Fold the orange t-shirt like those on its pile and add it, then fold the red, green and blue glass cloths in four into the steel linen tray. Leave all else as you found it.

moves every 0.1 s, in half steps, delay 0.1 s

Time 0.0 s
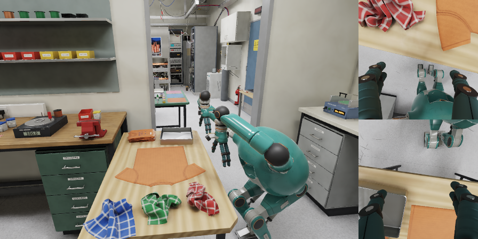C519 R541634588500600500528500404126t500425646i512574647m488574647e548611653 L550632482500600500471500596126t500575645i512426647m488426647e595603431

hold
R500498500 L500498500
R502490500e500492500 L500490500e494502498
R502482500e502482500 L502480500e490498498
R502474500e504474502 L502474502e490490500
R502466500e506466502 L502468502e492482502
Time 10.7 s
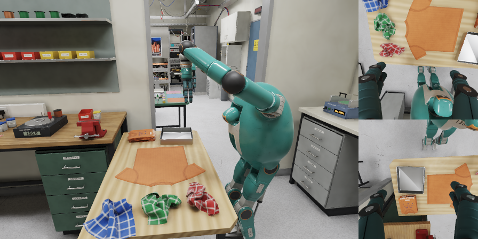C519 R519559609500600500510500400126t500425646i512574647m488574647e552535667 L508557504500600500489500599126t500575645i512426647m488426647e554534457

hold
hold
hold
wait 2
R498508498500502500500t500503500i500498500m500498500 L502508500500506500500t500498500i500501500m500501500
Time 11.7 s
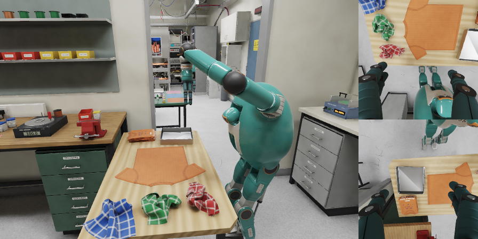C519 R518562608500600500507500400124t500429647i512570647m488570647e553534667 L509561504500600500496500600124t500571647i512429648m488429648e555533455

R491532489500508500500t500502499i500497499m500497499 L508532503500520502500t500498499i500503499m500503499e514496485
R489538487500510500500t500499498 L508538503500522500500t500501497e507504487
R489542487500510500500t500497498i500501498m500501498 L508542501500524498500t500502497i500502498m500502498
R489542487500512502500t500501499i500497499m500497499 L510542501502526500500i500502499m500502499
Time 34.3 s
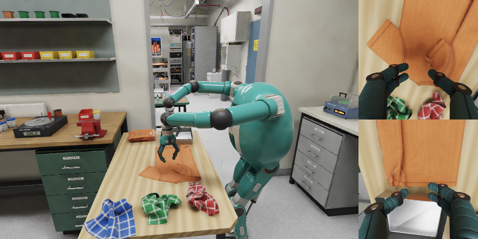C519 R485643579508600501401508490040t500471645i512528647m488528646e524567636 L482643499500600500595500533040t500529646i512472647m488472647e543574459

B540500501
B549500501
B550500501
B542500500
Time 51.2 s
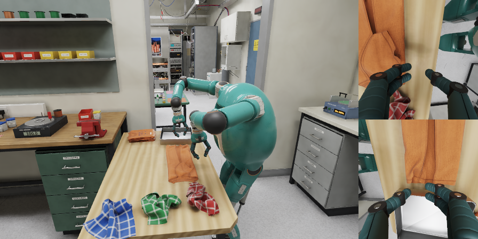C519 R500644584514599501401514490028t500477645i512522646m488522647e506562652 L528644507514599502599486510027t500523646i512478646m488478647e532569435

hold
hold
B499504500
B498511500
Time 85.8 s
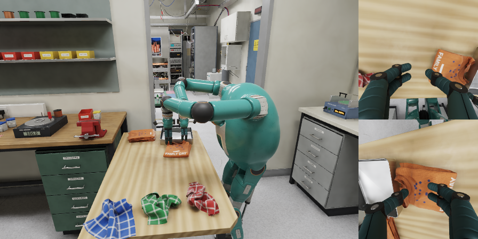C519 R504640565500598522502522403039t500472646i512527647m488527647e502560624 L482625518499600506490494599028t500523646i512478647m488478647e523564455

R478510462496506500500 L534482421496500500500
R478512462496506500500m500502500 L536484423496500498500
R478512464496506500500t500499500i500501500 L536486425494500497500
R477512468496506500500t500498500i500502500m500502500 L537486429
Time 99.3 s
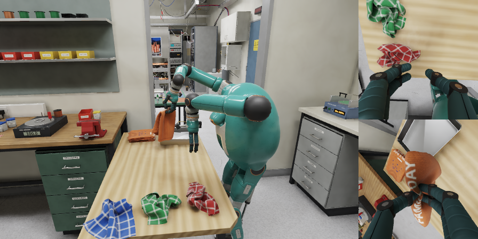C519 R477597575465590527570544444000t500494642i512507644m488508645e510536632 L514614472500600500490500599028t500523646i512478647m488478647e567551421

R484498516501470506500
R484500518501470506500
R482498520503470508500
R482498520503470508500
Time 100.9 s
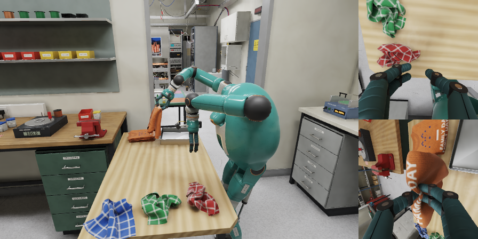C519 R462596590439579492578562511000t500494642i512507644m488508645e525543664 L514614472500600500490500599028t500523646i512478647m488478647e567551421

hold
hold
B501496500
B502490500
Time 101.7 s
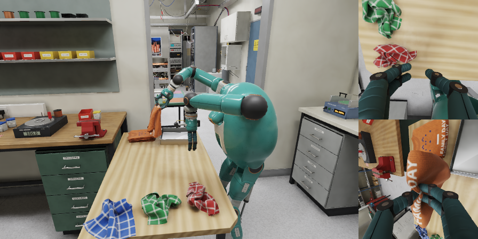C519 R460596596439579492578562511000t500494642i512507644m488508645e523543670 L512614478500600500490500599028t500523646i512478647m488478647e565551427

B505467500
B506465500
B506464501
B506464501
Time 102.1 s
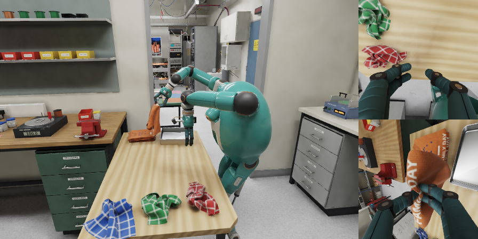C519 R456596610439579492578562511000t500494642i512507644m488508645e520543684 L509614492500600500489500599028t500523646i512478647m488478647e562551440

B505467501
B505470501
B504474501
B503478500
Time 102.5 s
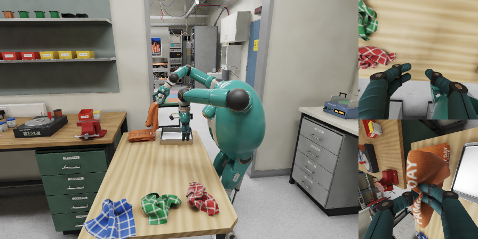C519 R452596624439579491578562511000t500494642i512507644m488508645e515543697 L505614506500600500489500599028t500523646i512478647m488478647e558551454

B503483500
B502490500
hold
hold
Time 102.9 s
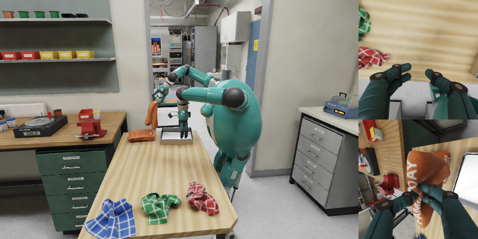C519 R450596631439579491578562511000t500494642i512507644m488508645e513543705 L503614514500600500489500599028t500523646i512478647m488478647e556551462

hold
hold
hold
hold
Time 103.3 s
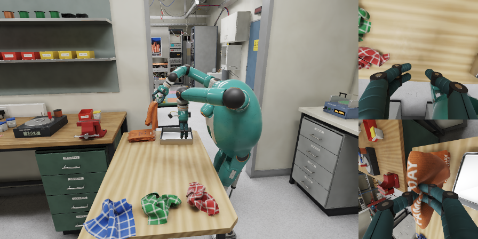C519 R450596630439579491578562511000t500494642i512507644m488508645e513543705 L503614513500600500489500599028t500523646i512478647m488478647e556551461

E497496
E480476
E455448
E433424
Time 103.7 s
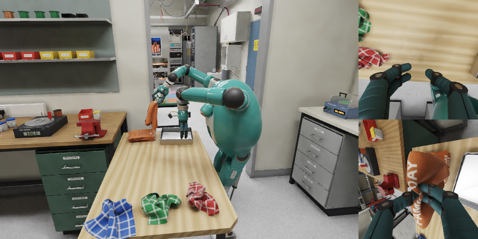C519 R450596630439579491578562511000t500494642i512507644m488508645e513543705 L503614513500600500489500599028t500523646i512478647m488478647e556551462

E427417
E441433
hold
hold
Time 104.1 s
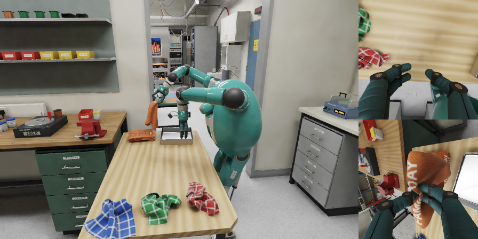C519 R450596631439579491578562511000t500494642i512507644m488508645e513543705 L503614513500600500489500599028t500523646i512478647m488478647e556551462

hold
hold
hold
hold
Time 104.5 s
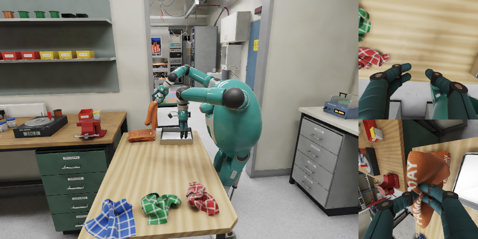C519 R450596631439579491578562511000t500494642i512507644m488508645e513543705 L503614513500600500489500599028t500523646i512478647m488478647e556551462

hold
hold
hold
hold
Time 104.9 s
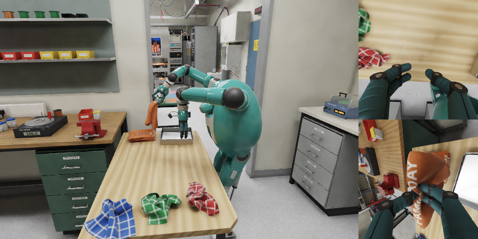C519 R450596631439579491578562511000t500494642i512507644m488508645e513543705 L503614513500600500489500599028t500523646i512478647m488478647e556551462

hold
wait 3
R479500497499500502500
R455500495499500506500
R445502495499500506500
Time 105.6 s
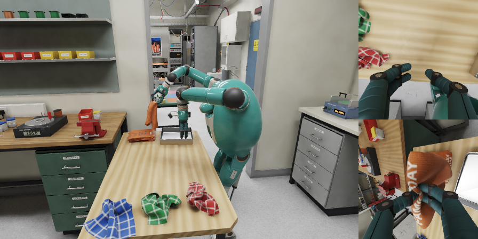C519 R447596630438578491577563511000t500494642i512507644m488508645e513543704 L503614513500600500489500599028t500523646i512478647m488478647e556551462

R447502495499500506500
R450502496499500506500
R450502496499500506500
R449504494498500509500
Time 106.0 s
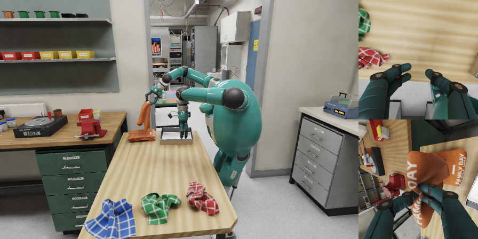C519 R436597629435575491575566511000t500494642i512507644m488508645e509545701 L503614513500600500489500599028t500523646i512478647m488478647e556551462

R451504494498500509500
R452504495499500506500
R452502495499500506500
R452506495499500506500
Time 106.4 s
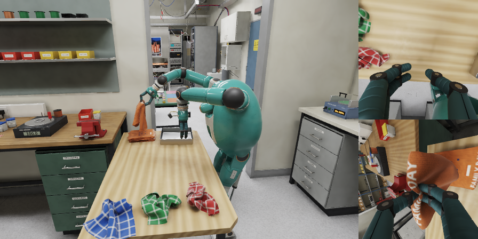C519 R425597628431572490571569510000t500494642i512507644m488508645e505548697 L503614513500600500489500599028t500523646i512478647m488478647e556551462

R451510494499500506500
R452514495499500506500e484510477
R453516495499500506500
R453518495499500506500
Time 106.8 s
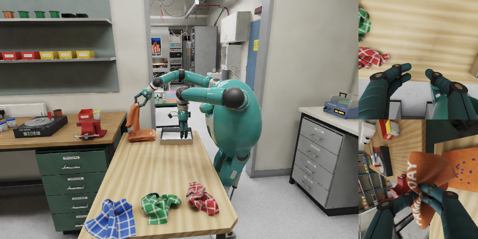C519 R414600627428569490568572510000t500494642i512507644m488508645e501551692 L503614513500600500489500599028t500523646i512478647m488478647e556551462

R453526495499500504500
R453528495499500504500
R453528495499500506500
R456532496499500506500
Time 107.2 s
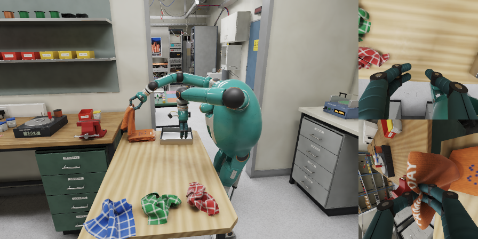C519 R404605626426567490566575509000t500494642i512507644m488508645e498555687 L503614513500600500489500599028t500523646i512478647m488478647e556551462

R458530496499500504500
R474518496
R491506498
R500500500500500502500
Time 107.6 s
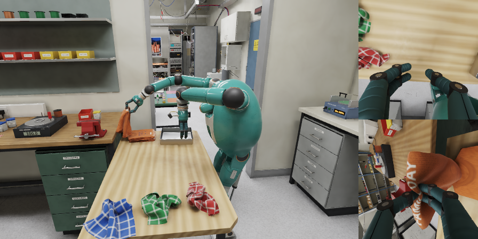C519 R397610625425565490564576509000t500494642i512507644m488508645e495560682 L503614513500600500489500599028t500523646i512478647m488478647e556551462

hold
hold
hold
hold
hold
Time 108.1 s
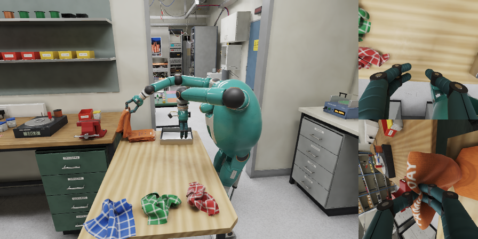C519 R397610625424564490564577509000t500494642i512507644m488508645e495560682 L503614513500600500489500599028t500523646i512478647m488478647e556551462

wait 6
R499506506
R499512513
R499516513
R500514508
R505512503
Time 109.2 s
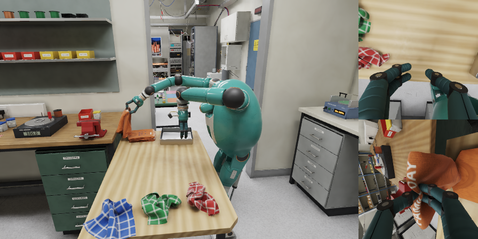C519 R397612627424564490564577509000t500494642i512507644m488508645e495561683 L503614513500600500489500599028t500523646i512478647m488478647e556551462

R513510501500500498500
R521506503499500496500
R528506503
R532506503501500498500
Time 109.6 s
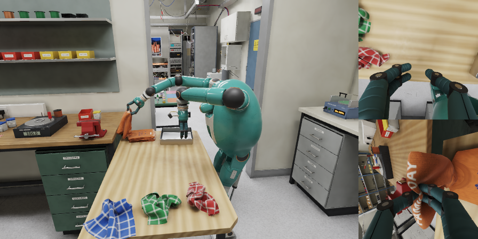C519 R400615627425565489565576509000t500494642i512507644m488508645e496562685 L503614513500600500489500599028t500523646i512478647m488478647e556551462

R532508504501500496500
R530510503501500496500
R528514503501500494500
R530518503501500494500
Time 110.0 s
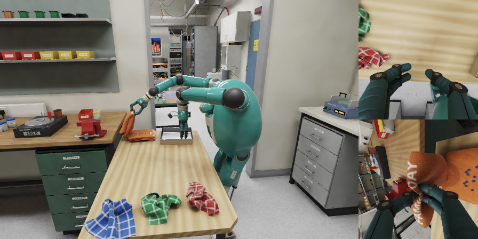C519 R405616628426567490566574509000t500494642i512507644m488508645e498561689 L503614513500600500489500599028t500523646i512478647m488478647e556551462

R530518503501500494500
R530520503502500493500
R530522503
R530522503501498494500
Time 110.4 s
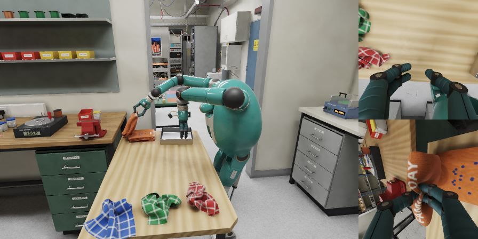C519 R412620629429570490570571509000t500494642i512507644m488508645e499561691 L503614513500600500489500599028t500523646i512478647m488478647e556551462

R528522503501498494500e504496509
R526524504501500494500
R527526502501500494500
R527526502502500493500
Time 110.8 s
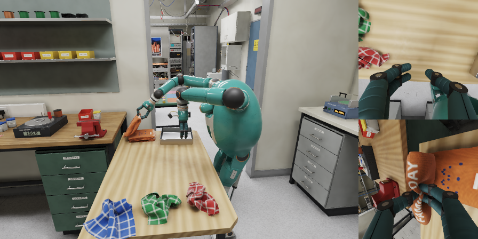C519 R419625630433574490573568510000t500494642i512507644m488508645e500561694 L503614513500600500489500599028t500523646i512478647m488478647e556551462

R525528502502500491500
R525530502500500492500
R525528502501500494500
R524530504502500493500
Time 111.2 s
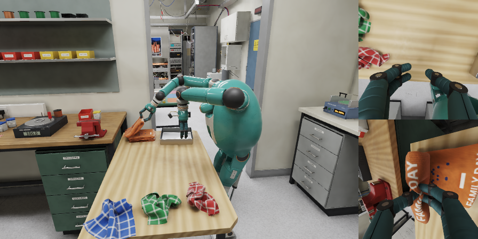C519 R424630630437577491576564511000t500494642i512507644m488508645e500563695 L503614513500600500489500599028t500523646i512478647m488478647e556551462

R521528503502500493500
R521530503500500492500
R521530503500500492500
R521532503501500494500
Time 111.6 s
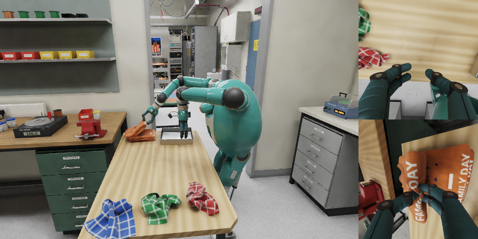C519 R430638631441580492580560511000t500494642i512507644m488508645e501565695 L503614513500600500489500599028t500523646i512478647m488478647e556551462

R518528500501500494500
R512518499
hold
hold
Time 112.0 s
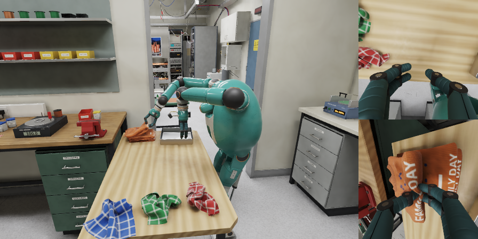C519 R433643631445583492582556511000t500494641i512507644m488508645e501567696 L503614513500600500489500599028t500523646i512478647m488478647e556551462

hold
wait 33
R507510502501500498500
R515520502501500496500
R519526502501500494500
